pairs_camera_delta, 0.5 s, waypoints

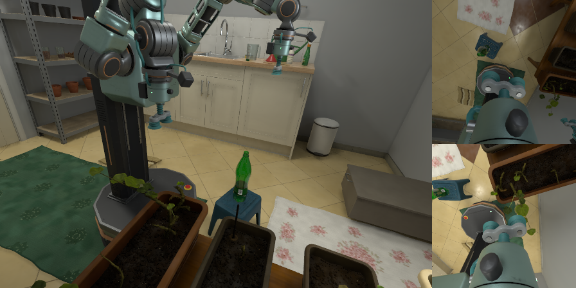R -138 -50 528, -7 89 45, -37 39 -84, 40. L 213 -246 742, -7 89 45, -37 39 -84, 40. Camera 1088, 7 -89 -45

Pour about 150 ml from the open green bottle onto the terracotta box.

R: position x=+19 y=+11 z=+30 rotation rx=+6.1 ry=+1.2 rz=+0.6 | L: position x=+3 y=-9 z=+13
